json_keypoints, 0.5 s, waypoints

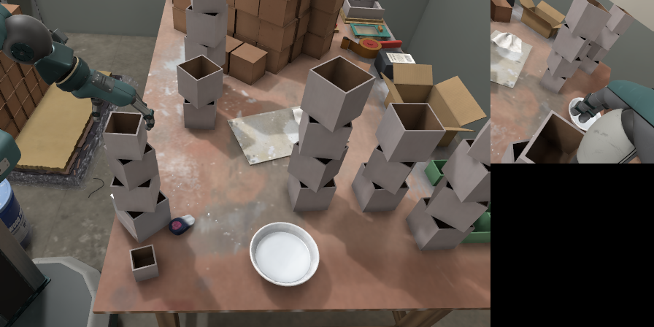R 386 290 1174, -10 15 -98, 91 41 -3, 92, tips 15 -7 124, 21 100 126, 4 100 125. Base. Camera 831 -154 1709, -23 63 -74, 91 42 8
{"arm": {"points": [397.7, 272.0, 1292.4, 334.7, 267.2, 1175.9, 436.9, 313.7, 1172.9], "thumb": [15.3, -7.0, 124.3], "index": [20.7, 100.2, 125.7], "middle": [4.0, 100.4, 125.4]}, "base": [0.0, 0.0, 0.000]}

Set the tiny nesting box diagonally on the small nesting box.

{"arm": {"points": [397.7, 272.0, 1326.7, 334.6, 267.2, 1210.3, 436.8, 313.8, 1207.2], "thumb": [15.2, -7.7, 124.3], "index": [20.7, 100.1, 125.7], "middle": [4.0, 100.2, 125.4]}}
